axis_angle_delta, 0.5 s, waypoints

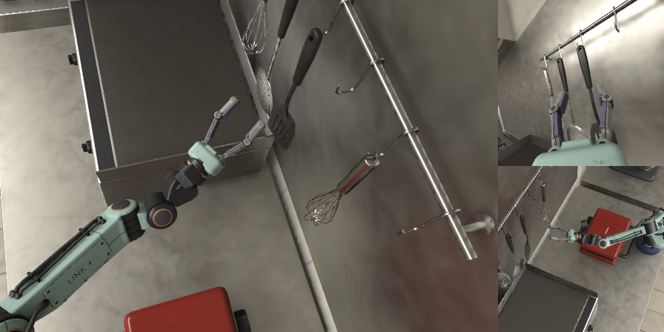R 619 18 483, 88 -23 41, -26 -97 1, 46. Camera 302 -80 1027, 41 9 -91, 47 -87 13

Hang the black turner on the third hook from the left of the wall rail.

position: -2.9 0.1 -0.8; rotation: 0.27 0.58 0.77 5.4
